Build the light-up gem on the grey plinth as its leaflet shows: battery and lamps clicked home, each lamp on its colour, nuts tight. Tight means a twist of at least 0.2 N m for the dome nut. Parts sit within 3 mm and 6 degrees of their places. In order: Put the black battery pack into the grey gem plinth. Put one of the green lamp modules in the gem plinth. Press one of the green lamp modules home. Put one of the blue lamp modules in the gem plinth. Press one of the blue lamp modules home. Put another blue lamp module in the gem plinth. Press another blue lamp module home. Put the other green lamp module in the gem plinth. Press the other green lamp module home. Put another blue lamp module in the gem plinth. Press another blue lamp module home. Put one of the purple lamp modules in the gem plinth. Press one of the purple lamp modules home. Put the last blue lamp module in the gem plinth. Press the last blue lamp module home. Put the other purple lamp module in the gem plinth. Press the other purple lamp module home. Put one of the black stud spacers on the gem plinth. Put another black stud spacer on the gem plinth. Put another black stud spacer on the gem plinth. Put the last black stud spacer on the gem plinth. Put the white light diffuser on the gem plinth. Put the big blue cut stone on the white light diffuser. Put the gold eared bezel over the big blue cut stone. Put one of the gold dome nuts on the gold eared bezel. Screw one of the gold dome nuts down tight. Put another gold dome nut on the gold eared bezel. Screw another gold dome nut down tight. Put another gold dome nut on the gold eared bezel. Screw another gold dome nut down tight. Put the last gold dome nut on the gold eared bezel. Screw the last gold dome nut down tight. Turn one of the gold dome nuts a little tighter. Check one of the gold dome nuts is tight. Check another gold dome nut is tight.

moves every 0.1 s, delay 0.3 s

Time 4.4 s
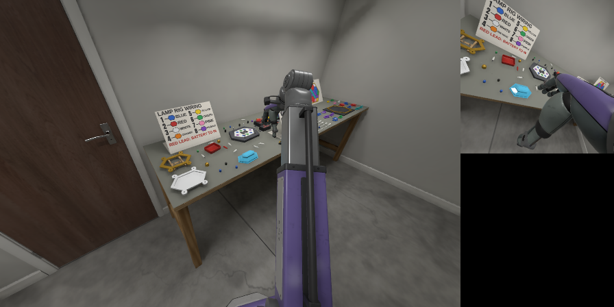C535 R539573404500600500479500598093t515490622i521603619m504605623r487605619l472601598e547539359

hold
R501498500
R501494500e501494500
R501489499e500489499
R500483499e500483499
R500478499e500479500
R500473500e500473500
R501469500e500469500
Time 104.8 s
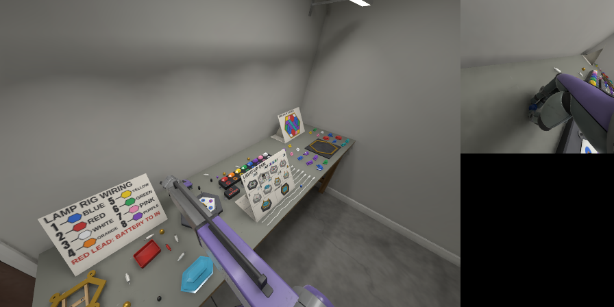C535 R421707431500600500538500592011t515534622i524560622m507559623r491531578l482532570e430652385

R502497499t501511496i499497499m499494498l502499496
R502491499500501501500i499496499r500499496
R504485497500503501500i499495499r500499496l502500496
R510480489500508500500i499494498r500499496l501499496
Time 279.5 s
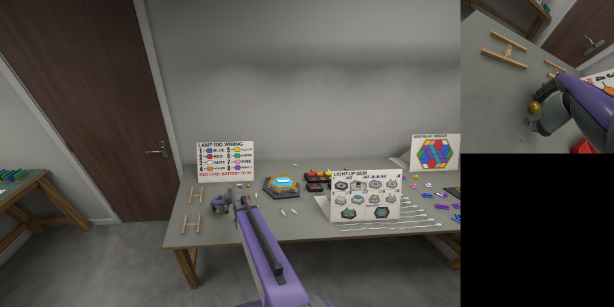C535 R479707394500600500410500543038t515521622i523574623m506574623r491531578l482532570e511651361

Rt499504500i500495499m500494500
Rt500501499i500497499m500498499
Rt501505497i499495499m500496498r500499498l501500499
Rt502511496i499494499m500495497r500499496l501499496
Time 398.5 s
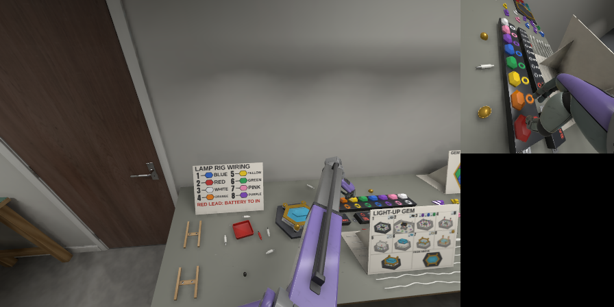C535 R667685408501600499580499440038t515521622i524574623m507574623r492531578l482532570e628634401

R502504512501479500500
R503504511501479500500
R503504512500479500500
R503504512501479500500
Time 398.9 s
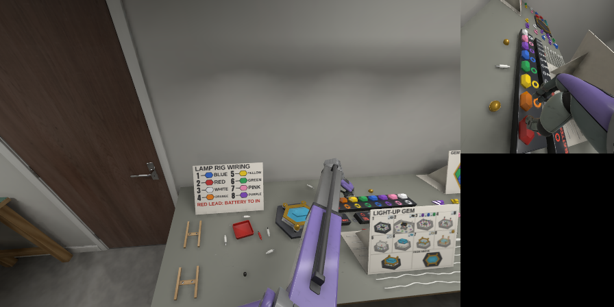C535 R668687412500600499592500461038t515521622i524574623m507574623r492531578l482532570e627635399

R502504512501479500500
R502504511501479500500
R502504511501479500500
R503504512501479500500
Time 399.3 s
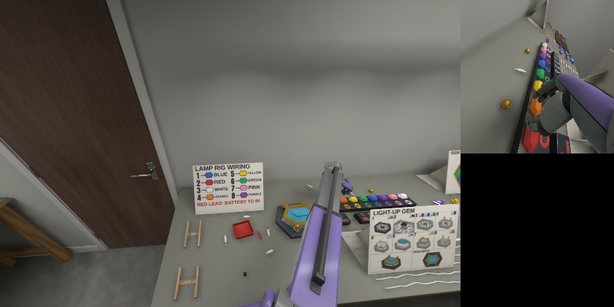C535 R669689417500600499599500488038t515521622i524574623m507574623r492531578l482532570e627637396

R503504512501478500500
R503505511500479500500
R503507511501479500500
R502509511501481500500
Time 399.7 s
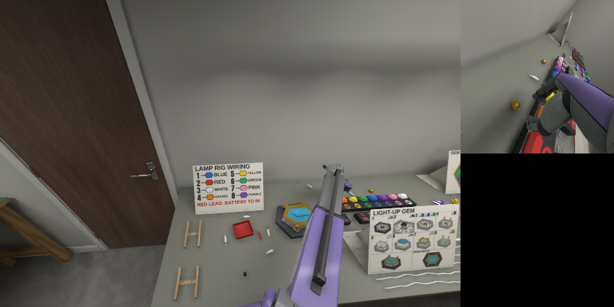C535 R670691422500600500599500517038t515521622i524574623m507574623r492531578l482532570e629639393

R502512508501485500500
R501513505500491500500
R500509502500496500500
R499503500
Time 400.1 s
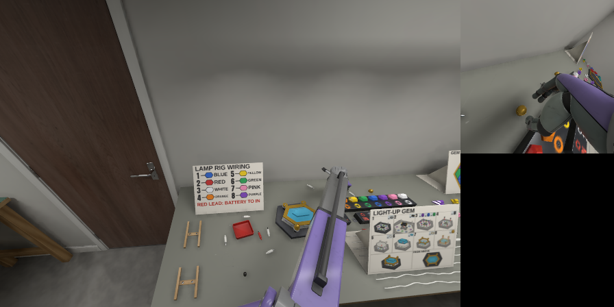C535 R672694426500600500590500543038t515521622i524574623m507574623r492531578l482532570e633641391

hold
R500499499501500500500
hold
hold
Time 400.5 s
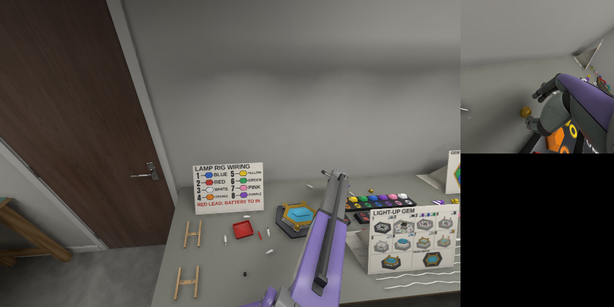C535 R672698428500600499586500551038t515521622i524574623m507574623r492531578l482532570e635645391

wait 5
R500498499
hold
hold
hold
R499504499
R498510498
R499517498
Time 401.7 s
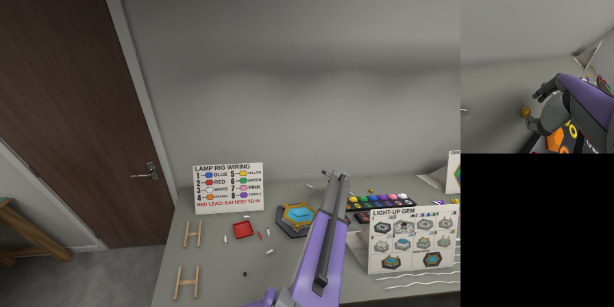C535 R672698428500600500586500551038t515521622i524574623m507574623r492531578l482532570e635645391

R499519499
R500516499
R499512499500500499500
R499506499
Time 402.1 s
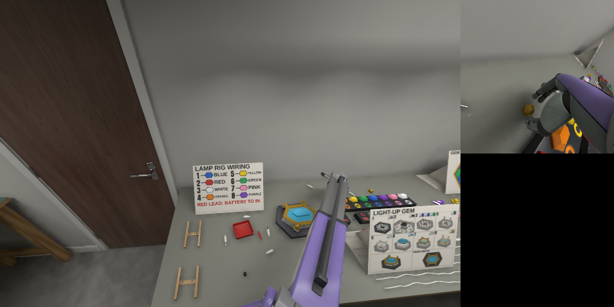C535 R672702427500600500586500551038t515521622i524574623m507574623r492531578l482532570e635648390

hold
hold
Rt500502500i500494500m500498500
Rt500505500i500491500m500495500
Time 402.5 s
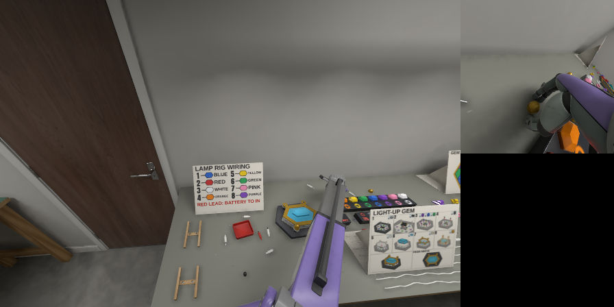C535 R672707427501600500586499551038t515521622i524574623m507574623r492531578l482532570e635653390

Rt500509500i500491500m500492500
Rt500511500i500492499m500490500
Rt500502499m500499499
Rt501505498i499493499m500498499r500500497l500500499
Rt501508496i499492498m499498498r500499496l501499496
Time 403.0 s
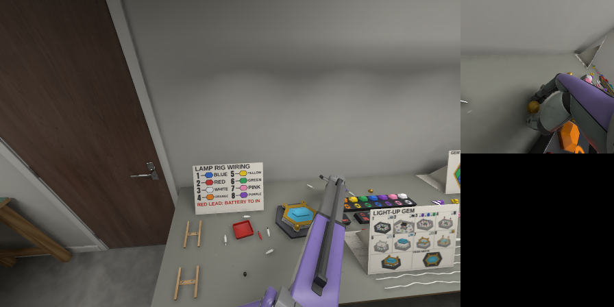C535 R672707427501600500586499551030t515524622i524568623m507571623r492531578l482532570e634653390

R499493499500499500500t501509497i499494499r500499496l502499496
R497485498500498500500t501508498m500496499r500499496l502500496
R488477495500493500500r500499496l501500496
R478474491500486500500t501508498i499495499r500499496l501499496
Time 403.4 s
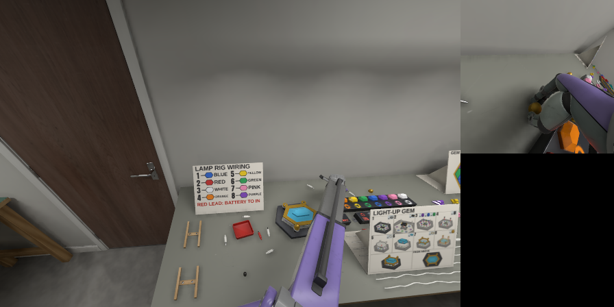C535 R672707427501600500586499551018t515530621i524561622m506566622r492531576l482532568e634653390

R470475488500481500500t501509498i499494499m500495499r500499496l501499496
R468478486500479500500t501510497r500499496l501500496
R467482486500479500500r500499496l500500497
R467484486500479501500t502511497r500499496l500500498
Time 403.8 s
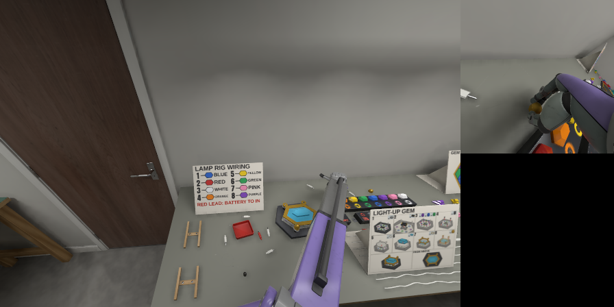C535 R668700426501600500581500558017t515531621i524560622m506565622r492529572l483531563e632647387

R467485486500479501500r500500496l500500498
R467486486500478501500
R467486486500478500500
R467487486500478501500m499495498r500500497
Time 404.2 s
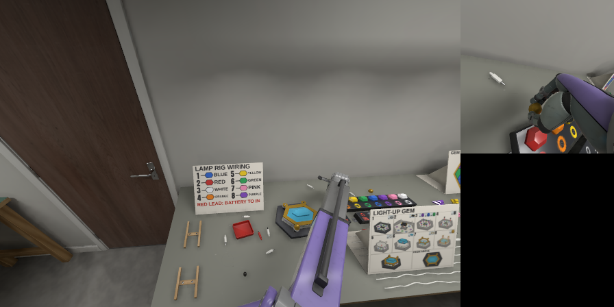C535 R656693421501600500562499578016t515531621i524559622m506565622r492528568l484531558e625640377

R467488486500478501500
R467490486500479501500
R467491486500479501500
R467491485499478501500
